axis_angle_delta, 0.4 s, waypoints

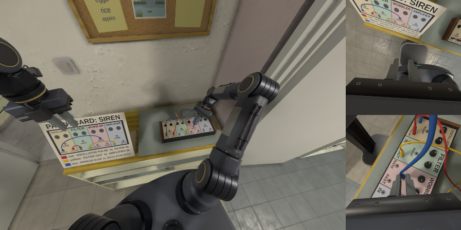R 406 -348 103, -18 55 -82, 95 31 0, 9. L 374 205 430, 0 0 -100, 0 -100 0, 22. Base. Camera 43 -30 745, 58 -24 -77, -39 -92 0

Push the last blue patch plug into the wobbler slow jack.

right position: 0.0 0.0 0.0; rotation: -0.99 0.07 -0.08 0.1; gripper: 0.0
left position: 0.0 0.1 0.0; rotation: -0.75 0.55 0.36 0.3
base: 0.0 0.0 0.0
